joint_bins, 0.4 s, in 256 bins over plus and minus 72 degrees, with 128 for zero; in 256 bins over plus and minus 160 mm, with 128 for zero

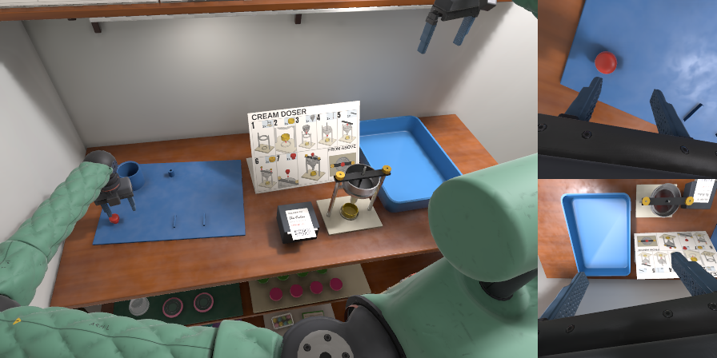R joints 129 65 -93 113 -61 113 -127, 584 -376 600, 0 0 -100, 0 100 0, 110. L joints 85 63 -98 90 87 -77 -155, 805 512 81, 0 0 -100, -5 -100 0, 64. Torso joints 713. Base. Camera 16 380 1004, 59 -30 -75, -41 -91 4

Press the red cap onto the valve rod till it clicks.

128 128 128 128 128 128 128 255 127 127 127 119 130 130 128 149 128 128 128 128
